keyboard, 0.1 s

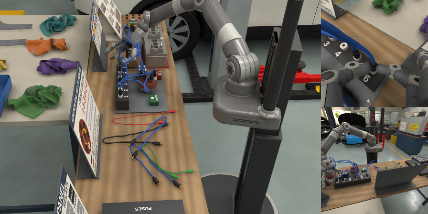R -186 1067 1848, -55 66 -50, -66 2 75, 9, tips 0 -19 159, 30 95 176, 0 14 161, -30 95 176. Base. Camera 1171, 2 60 80, 100 -3 0

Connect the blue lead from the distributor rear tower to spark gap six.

> f3 x9
